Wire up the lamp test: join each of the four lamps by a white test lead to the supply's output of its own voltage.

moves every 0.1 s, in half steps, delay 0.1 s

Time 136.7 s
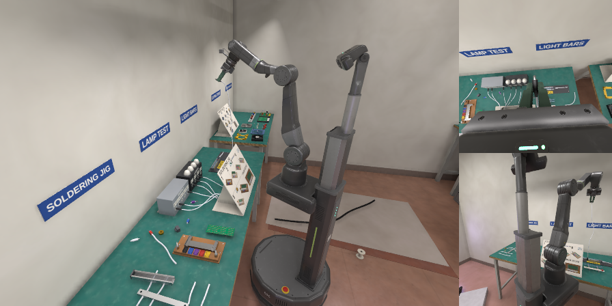C526 R476555632442580514524500597011e570539559

R401506468
R405508464502500504500
R412510461
R425508461
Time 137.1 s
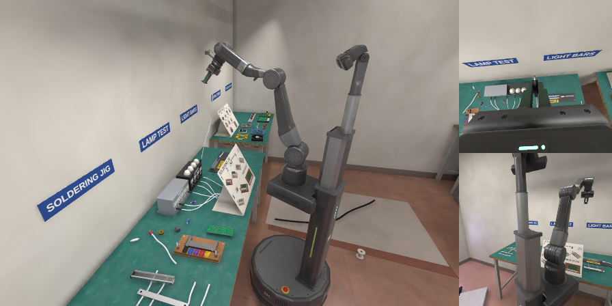C526 R454557626441579515524500597011e556543562

R441506467
R459506475
R476502483
R487500490
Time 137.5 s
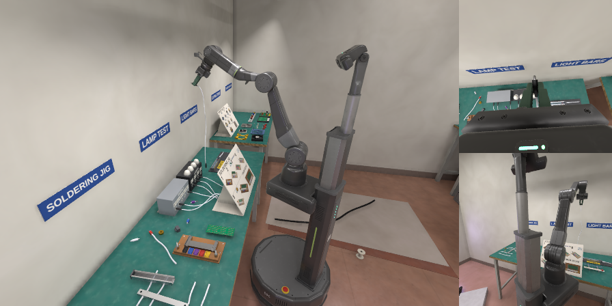C526 R440559619441579515524499597011e547547562

R495500495
R500498496
hold
hold
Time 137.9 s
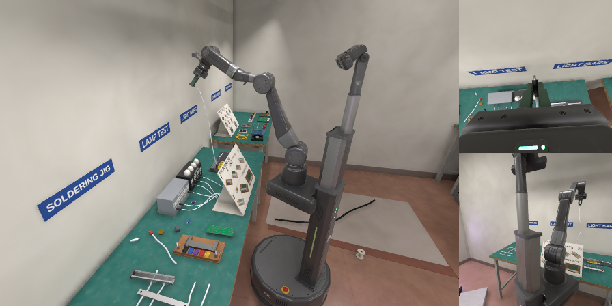C526 R438560617440579515524500597011e545548562

hold
hold
hold
R506498501
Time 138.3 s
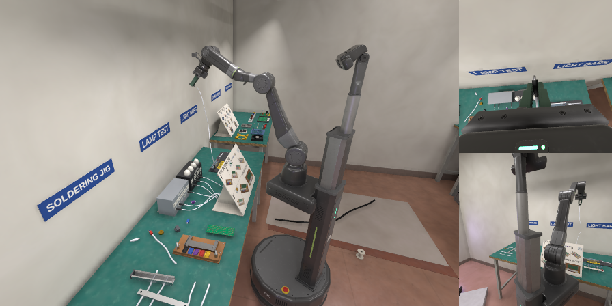C526 R438559617440579515524500597011e545548562

hold
hold
R504498500
hold
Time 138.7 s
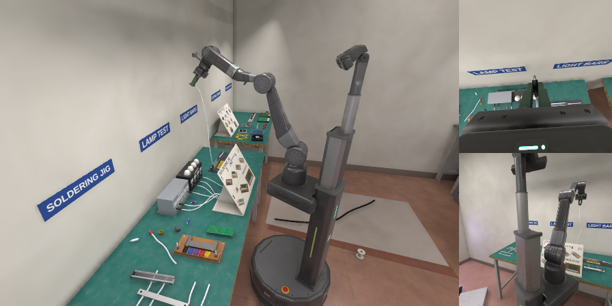C526 R438559618440579515524500597011e545548562

hold
hold
hold
hold
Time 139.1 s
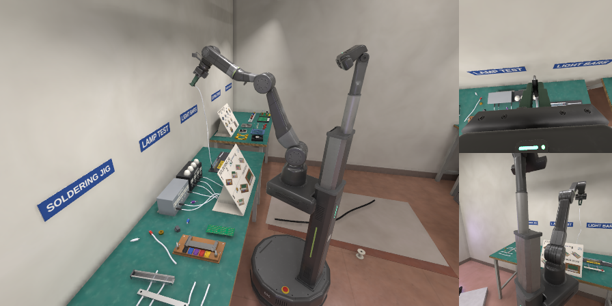C526 R438559618440579515524500597011e545548562

hold
hold
hold
hold
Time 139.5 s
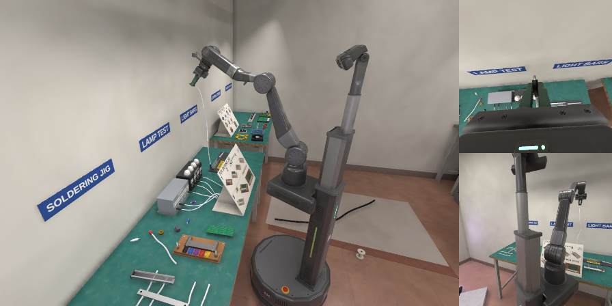C526 R438559618440579515524500597011e545548562

hold
hold
hold
hold
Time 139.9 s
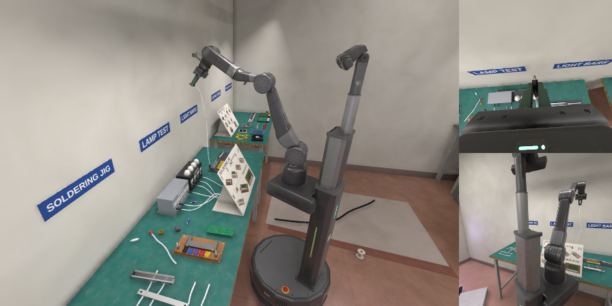C526 R438559618440579515524500597011e545548562

hold
hold
hold
hold
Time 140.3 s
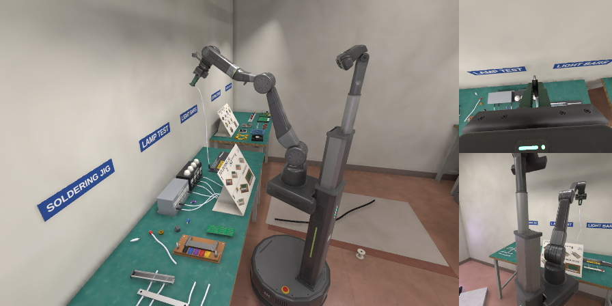C526 R438559618440579515524500597011e545548562

hold
hold
hold
hold
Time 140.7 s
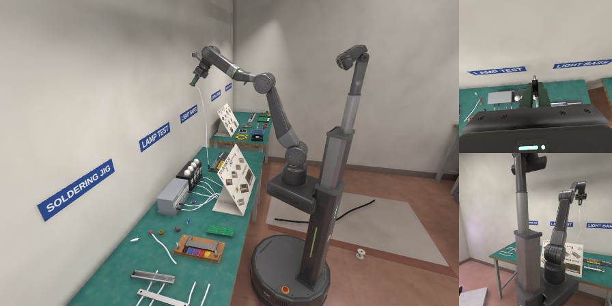C526 R438559618440579515524500597011e545548562

hold
hold
hold
hold
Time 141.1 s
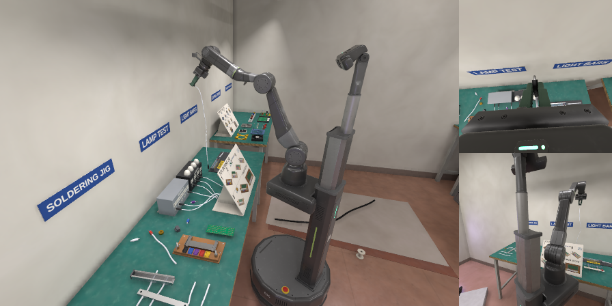C526 R438559618440579515524500597011e545548562

hold
hold
hold
hold
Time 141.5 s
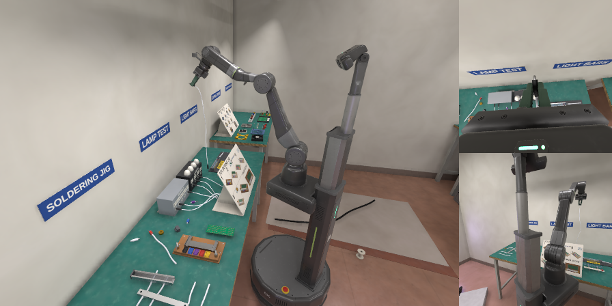C526 R438559618440579515524500597011e545548562

hold
hold
hold
hold
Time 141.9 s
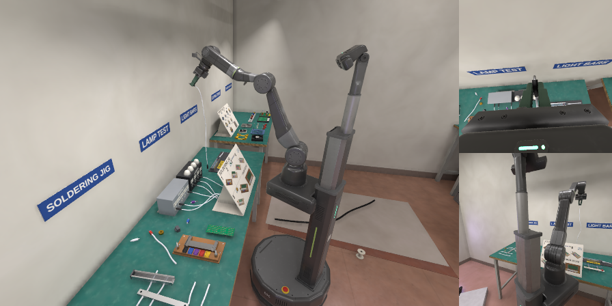C526 R438559618440579515524500597011e545548562

hold
hold
hold
hold
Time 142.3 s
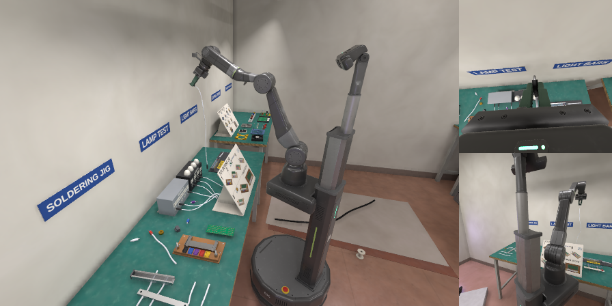C526 R438559618440579515524500597011e545548562

hold
R504514500498500498500
R504534500498498496500
R504558500499498492500
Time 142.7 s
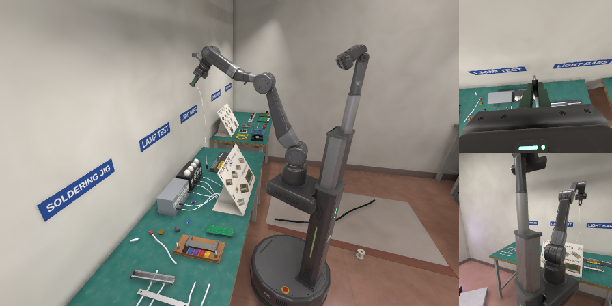C526 R438561618441579515524500597011e545548562

R506576497499500490500
R515590494496500486500
R531594492496500484500
R551594488496500482500
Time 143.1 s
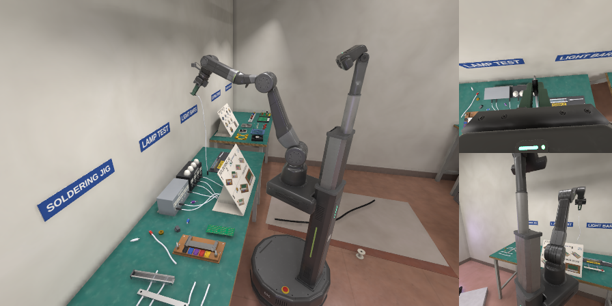C526 R439577617447584513523500597011e547547561

R561592484496500480500
R554594483496500482500
R542598483496500486500
R526602483497500490500
